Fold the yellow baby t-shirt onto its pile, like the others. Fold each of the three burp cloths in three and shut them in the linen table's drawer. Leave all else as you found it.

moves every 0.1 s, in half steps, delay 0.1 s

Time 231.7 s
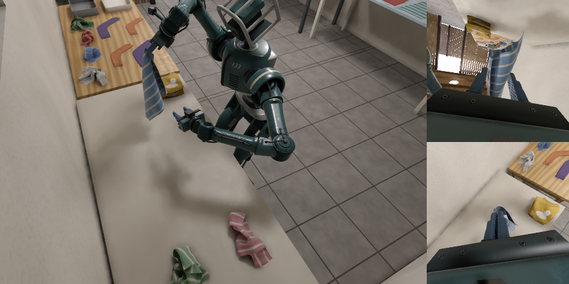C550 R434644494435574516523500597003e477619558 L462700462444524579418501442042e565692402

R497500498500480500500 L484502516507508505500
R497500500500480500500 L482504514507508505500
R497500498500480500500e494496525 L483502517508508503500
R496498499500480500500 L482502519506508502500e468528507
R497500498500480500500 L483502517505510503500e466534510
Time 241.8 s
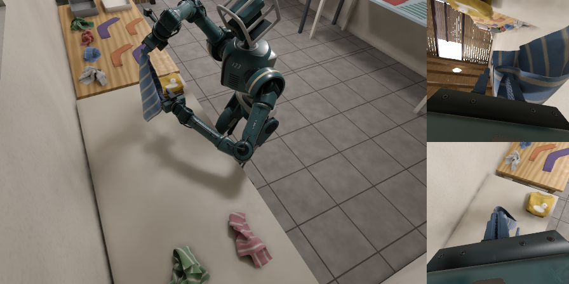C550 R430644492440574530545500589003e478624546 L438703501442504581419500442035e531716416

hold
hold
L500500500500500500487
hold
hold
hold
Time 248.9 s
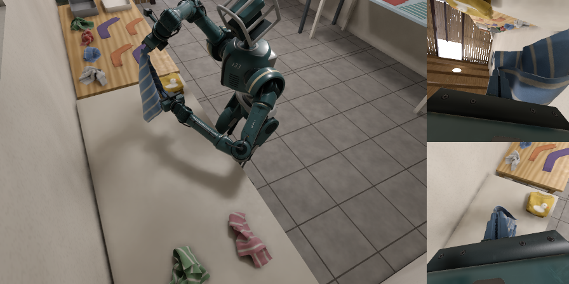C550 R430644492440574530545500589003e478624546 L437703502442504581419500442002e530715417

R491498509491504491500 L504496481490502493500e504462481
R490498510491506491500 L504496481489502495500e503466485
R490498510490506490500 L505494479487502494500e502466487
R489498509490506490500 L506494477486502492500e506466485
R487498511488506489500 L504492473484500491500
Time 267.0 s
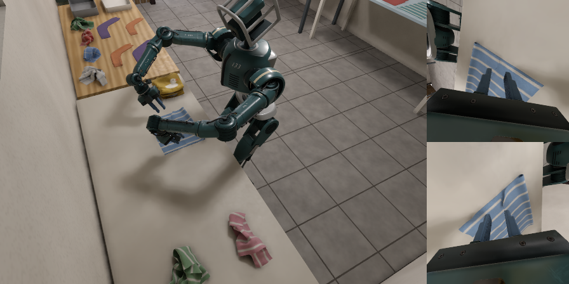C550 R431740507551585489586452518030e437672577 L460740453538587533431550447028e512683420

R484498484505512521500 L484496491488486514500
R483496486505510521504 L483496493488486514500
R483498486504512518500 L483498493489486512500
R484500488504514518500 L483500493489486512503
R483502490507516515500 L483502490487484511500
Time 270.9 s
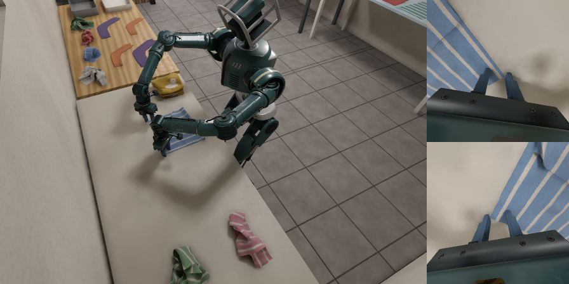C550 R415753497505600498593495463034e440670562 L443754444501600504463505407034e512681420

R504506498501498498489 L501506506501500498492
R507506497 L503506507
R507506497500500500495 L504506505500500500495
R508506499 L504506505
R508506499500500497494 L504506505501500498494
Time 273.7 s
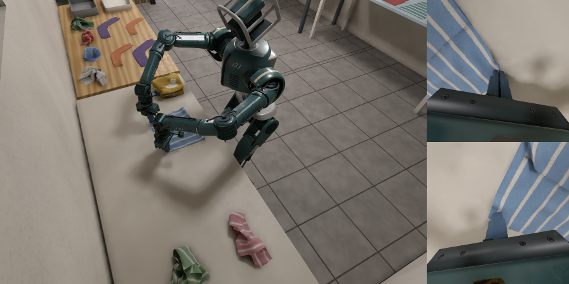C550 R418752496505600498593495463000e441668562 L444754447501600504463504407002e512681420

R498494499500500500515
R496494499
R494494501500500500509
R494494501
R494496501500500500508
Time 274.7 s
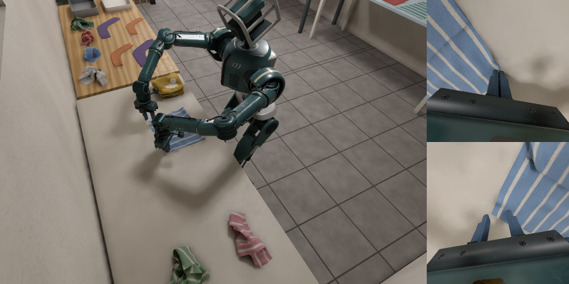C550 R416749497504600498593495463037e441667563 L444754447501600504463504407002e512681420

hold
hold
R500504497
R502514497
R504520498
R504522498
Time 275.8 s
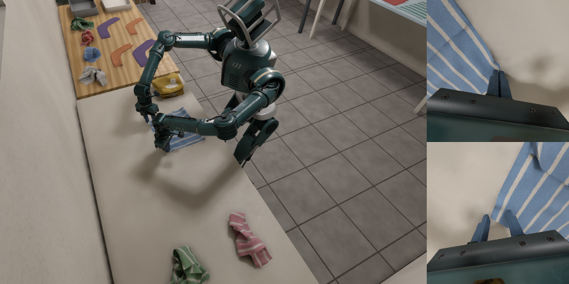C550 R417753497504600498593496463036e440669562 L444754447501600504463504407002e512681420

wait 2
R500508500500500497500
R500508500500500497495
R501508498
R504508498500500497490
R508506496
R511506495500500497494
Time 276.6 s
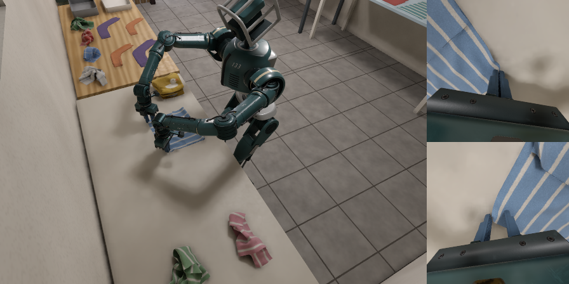C550 R416753497504600499593496463027e440670561 L444754447501600504463504407002e512681420

R511508495
R507508497500498497494
R508508496
R506508499500500500496
R506508499
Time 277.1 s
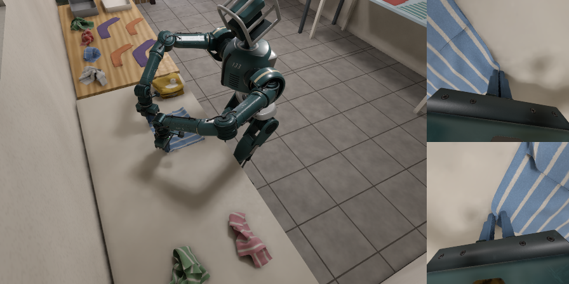C550 R418753496505600498593495463015e440670561 L444754447501600504463504407002e512681420

R503508500500500500497
R506508499501500498500
R506508499501500498495
hold
R503508500
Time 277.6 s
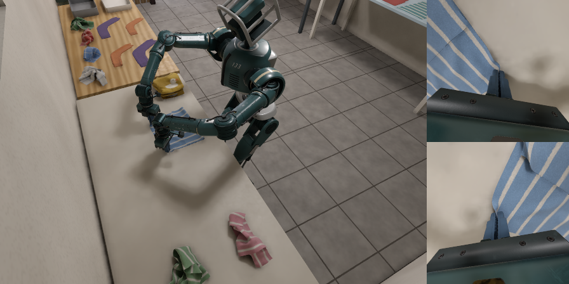C550 R419753495505600498593495463003e441669561 L444754447501600504463504407002e512681420

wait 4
R502506501
hold
R502508501
hold
hold
R503504502501498498500 L502502501501502498500
R505498503500496497500 L506498502504506498500
R507494505499494494500 L506492502504506498500
R507488505499494494500 L508488503504506498500
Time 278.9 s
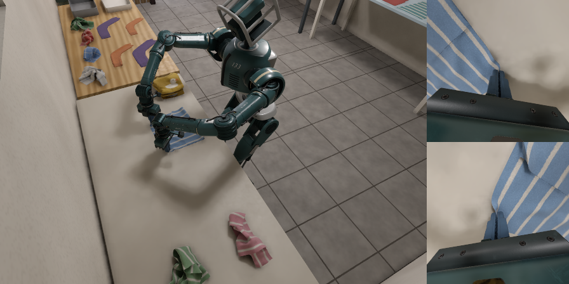C550 R420753496505600498593494465002e440669562 L445754447502600505461506408002e512681420

R508486503500492497500 L507486505504506498500
R508486503500492497500 L507486505504508498500
R507486505499492494500 L507486505505508496500
R507484505499492494500 L509484504505508496500
R508484506499490494500 L509484504505508496500
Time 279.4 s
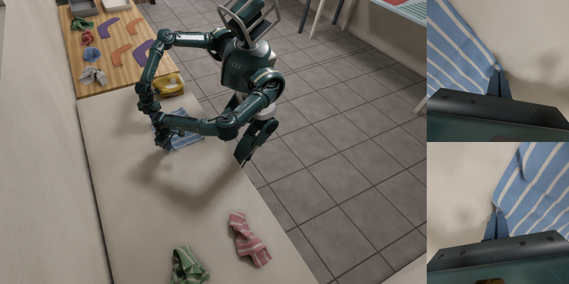C550 R422749497510599498595490471002e440668564 L446750448505599509456510411002e513680419

R511486505499490494500 L511484505504508498500
R511486505500488497500 L511486505504512498500
R511484508500484500500 L513486506503514500500
R513484509499482502500 L514486508500516500500
R514484508499480502500 L514484508497518500500
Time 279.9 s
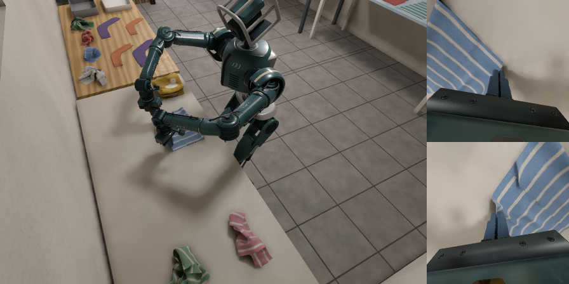C550 R424745498513599498597487482002e440666566 L449746450508599512448514416002e515679418

R514484508502480501500 L514484508497520500500
R514484508502480501500 L514484508499520502500
R516486509500478503500 L517486507499520502500
R516488509500478503500 L519488508498520503500e508482496
R516488509498478506500 L517488510497522505500e512484494
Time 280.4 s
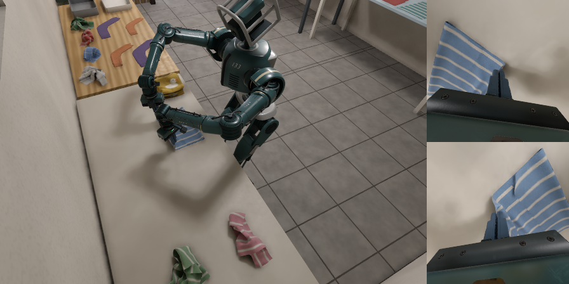C550 R428741500511599501599489501002e440663569 L453742452508599509433512427002e517677417

R517490510496476509500 L516490509494522508500
R517490510496474512500 L517492510493522510500
R517490510497476515500 L519492508491522513500
R517492510496476517500 L519492508491522513500
R517494510494474515500e507474517 L519492508491522513500
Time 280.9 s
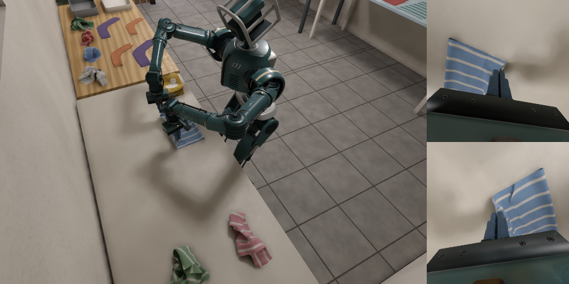C550 R433738503502600500597498523002e441658573 L458739454501600502419502442002e521674414

R517494510495474514500 L517494510491524513500
R519496511495476514500 L519496508491524513500
R520498509494476515500 L520500509492524514500
R519500508491476516500 L519502508494522515500
R516502509490476515500 L519504508494524518500
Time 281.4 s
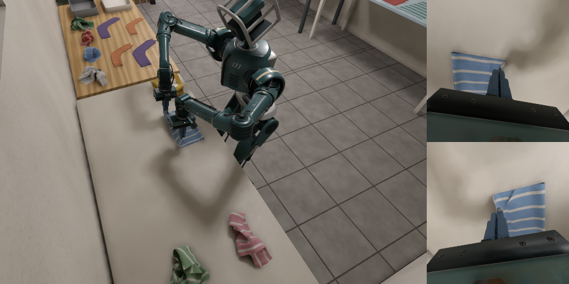C550 R438737506488599494588514545002e443652578 L463738457488599495409487461002e527672411

R517506510490476515500 L519506508496524519500
R519508508487476515500 L519508508496524519500e536502484
R519510508487476515500 L519510508496524519500
R517510510488476514500 L517510510496524517500
R519510508490476515500 L517510510496522517500
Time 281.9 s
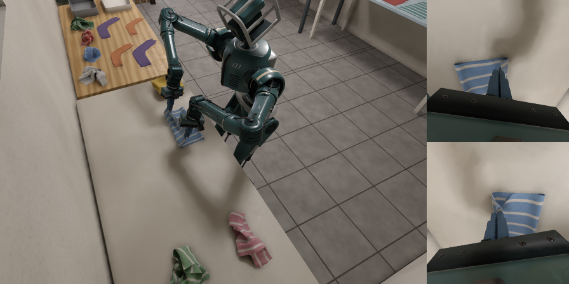C550 R443738508477595479573531561002e443651585 L468739459469595496407469483002e535673407

R519510508490478515500e493514527 L519512508497522518500
R519510508489480512500e490530532 L519512508498522516500
R517510507489480509500 L517510507500520514500
R516512509488482506500 L516510509501516513500
R516512509488482506500 L515512506501516513500
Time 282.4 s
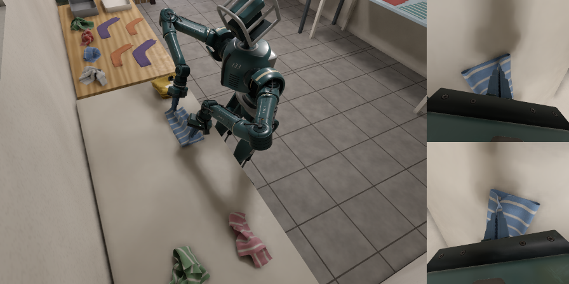C550 R448741510472589464555546570002e442655592 L473742461455589501411455502002e545677404

R516512509488484506500e494538533 L515512506501516513500
R514514508491484506500e493548534 L514512508502516511500
R513512506491484506500e497544532 L513512506502514511500
R513512506491486506500e499538533 L513514506502512511500
R513512506491486506500e501534530 L514512505502512511500
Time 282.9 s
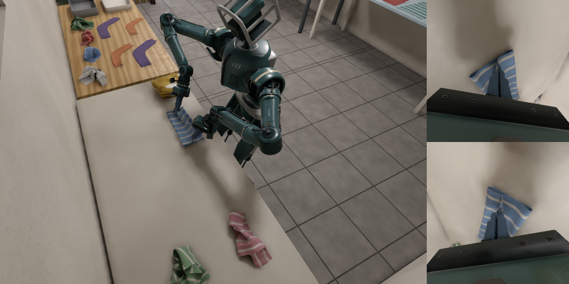C550 R452744512474583451541555573002e441665601 L477745463446584510418445514002e554681402

R513512506492488504500e501536533 L513512506503512510500
R511512505492488504500e504538530 L511510505501512508500
R509510504492490504500e504532530 L511510505500512507500
R509508504492490504500e507528522 L509508504500510507500
Re504518515 L506506502
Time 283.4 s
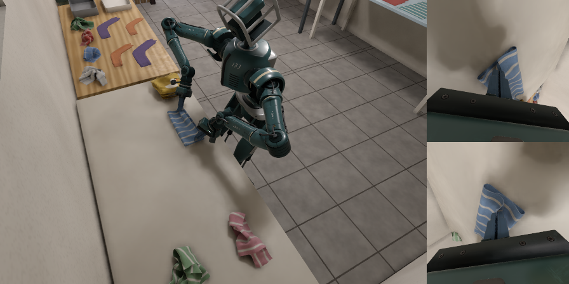C550 R455748514476578442530563572002e441675609 L481749465440578517425438522002e562685401

R503502502
hold
hold
hold
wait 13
R500500500499498502500 L502498501502502504500
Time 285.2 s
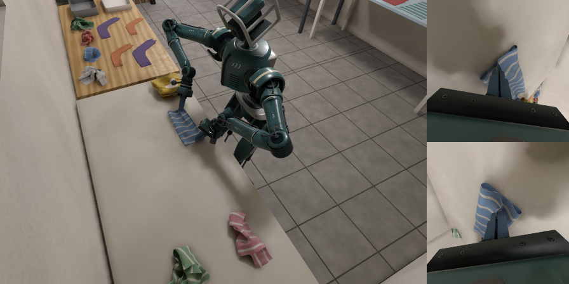C550 R456748514477577440527564571002e442677611 L481749465439577519426437524002e563685401

R500500503496498502500e506518516 L504498501503502507500
R504500505493500503500e507526525 L507498500503502507500
R505498506492500501500e510528527 L507498500503502507500
R505498506490498503500e510524527 L507500500504502508500
R505498506492498504500e513526526 L506500499504502508500
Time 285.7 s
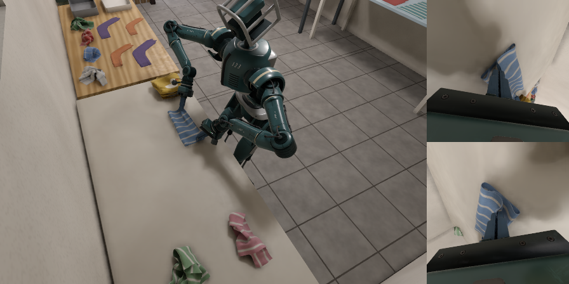C550 R457748515476574437526568569002e443681615 L483749465436574521430433524002e567686402

R505498506492498504500e513524526 L503500500501502506500
R504498508493500503500e513520524
R502498504496500502500e507512517
hold
R499500502
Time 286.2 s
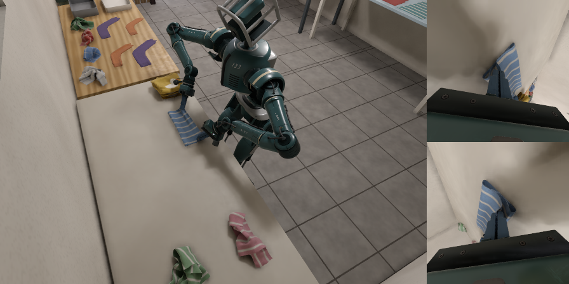C550 R458747517475569432523573565002e446687621 L483749465433571523433429523002e571687402

hold
hold
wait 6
R500500500500500500514 L500500500500500500514
hold
hold
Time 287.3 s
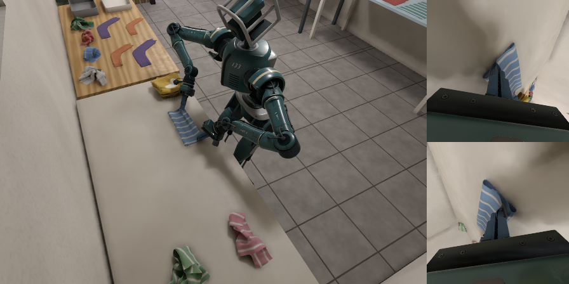C550 R458747517475569432523573565007e447687621 L483749465433571523433430523007e570687402

hold
hold
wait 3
R499500502500498500500 L504498498500502500500
R501498506501494498500 L510496497500506497500
R502496511503492500500e511496523 L513494495500512497500
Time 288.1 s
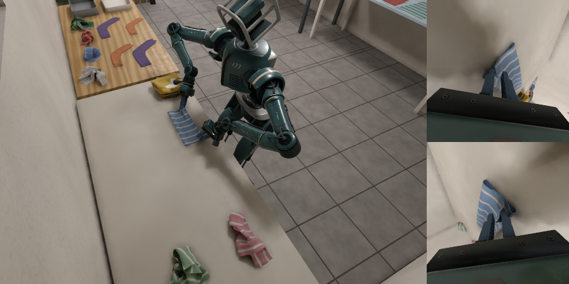C550 R458747517476569432523573565016e447687622 L484749465434571524433430524016e571687402

R504494515503490500500e515496523 L517494493500516497500
R506492516503488500500e516490526 L517492493498516496500
R504490515503486500500 L514488490498518496500
R502490514504486498500 L513486489497516493500
R500488510504484498500 L509484487495508489500
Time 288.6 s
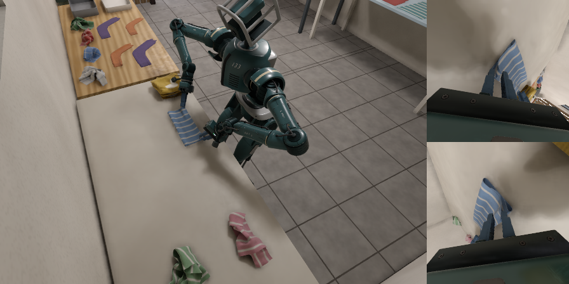C550 R459745521484571431516571569016e451684628 L488746463440574532435432534016e578684403

R500486507506486499500e509482509 L508480486492502484500
R497484505511494498500e500484497 L505476486489498480500
R497482505517500497500e492480484 L503472485489494477500
R496478502520502497500 L502470484489492477500
R496476502520502497500 L500470483489492477500
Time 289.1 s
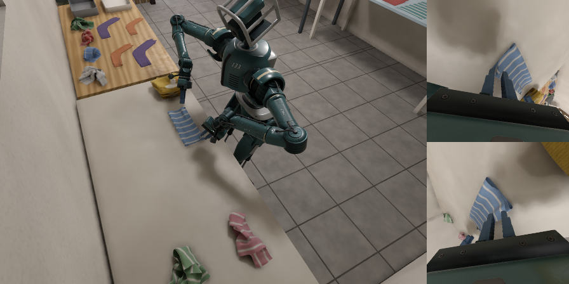C550 R459741523490578438512563577016e451679629 L489740459454585525424447539016e576680403

R496476502520502497500 L500470483489492477500
R494476501520502497500 L499470484491488479503e461462499
R493474500520502497500 L497470483494482481500e468468500
R494472498521502495500 L496472482496478485500e474476501
R494472498521502495500 L494474481498476486500
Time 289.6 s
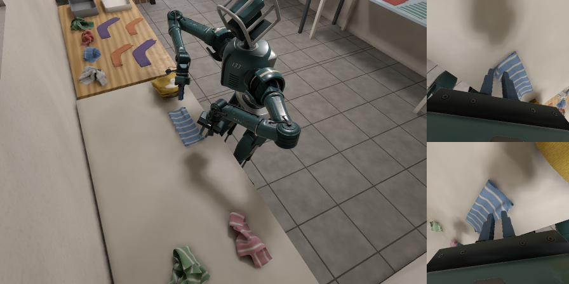C550 R457734523492588453516547587016e448669621 L489731454469594513412466532019e567672402

R494474498520502497503 L489474480499476487505
R492474494520504497500 L487474481500476486500
R493474490520506497504 L487474481500476486500
R490474486518508496500 L485474480499476487500
R490474483518508496503 L485476480496478488504
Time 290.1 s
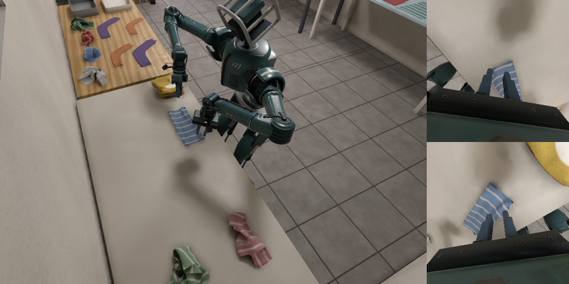C550 R455727521494595471521530593023e445660611 L486724449479598507403478511024e560667403

R489476477516508494500 L483478478498478486500
R489476475515506496503 L482480480499478487500
R487478474515506496500 L481480482500480490500
R490478473515506496500 L481480482500482490504
R490478473514506498500 L481482482500482490500e475478511
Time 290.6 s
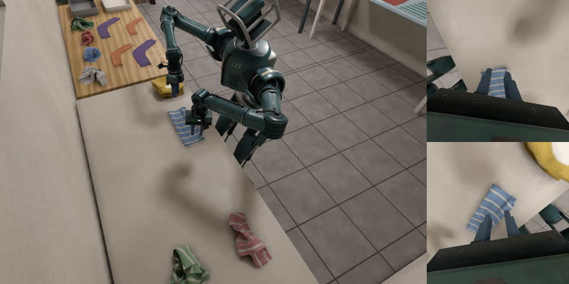C550 R452720515497599486528514595028e443654598 L481718444489599502401489492031e553662405

R488480472514506498504e503480451 L483484483498482489500
R490482473512504496500e505482452 L482486484499484492500
R490484476510504497500 L483488486499486492500
R491486479508504499500 L485490487500486493500
R493488483508504499500 L489490492499490494503
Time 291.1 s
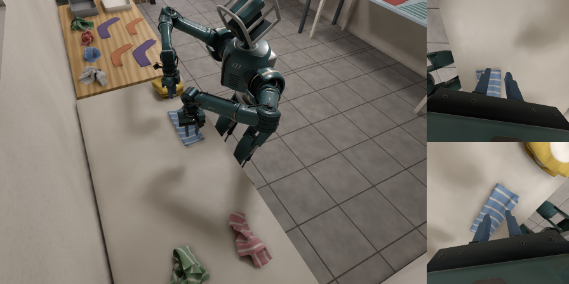C550 R449715508500600497533503594032e444650585 L476714439498600500403498477032e546658408

R497494490
R500498497 L498498499
hold
hold
L500502500
hold
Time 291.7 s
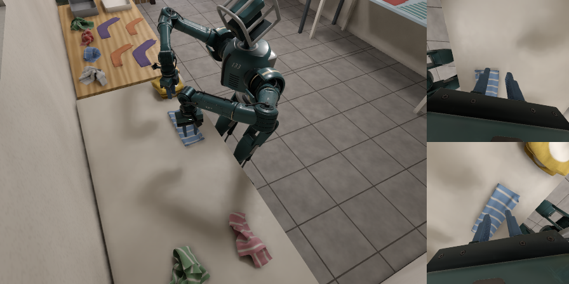C550 R449714506500600500534500594032e444649581 L475713439500600500404500474035e544657408

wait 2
B500501500
B500503500
B500507500
B500510500
B500513500
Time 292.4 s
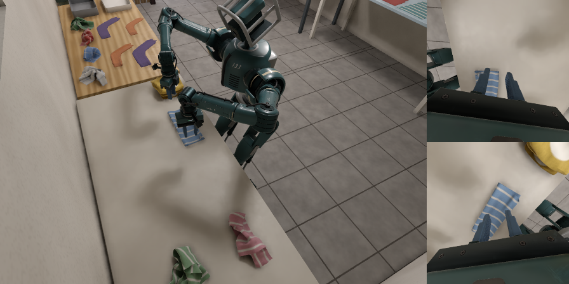C550 R449714505500600500534500594032e445649579 L476714437500600500404500474035e545657407

B499515500
B499518500
B500521500
B500524500
B499526500
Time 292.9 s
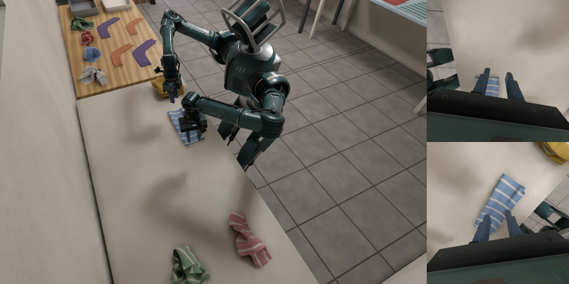C550 R453714498500600500534500594032e449649572 L480714430500600500404500474035e549657399

B499528500
B499530500
B500532500
B500534500
B499535500
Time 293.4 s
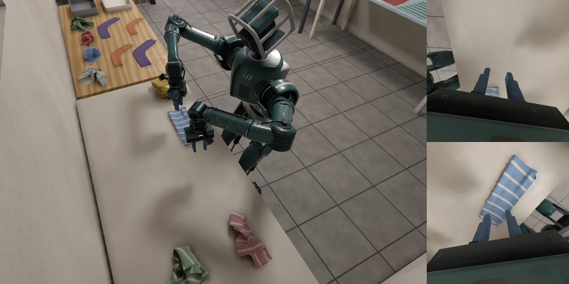C550 R460714483500600500534500594032e456649558 L487714416500600500404500474035e556657385

B499536500
B499537500
B499539500
B499539500
B499540501
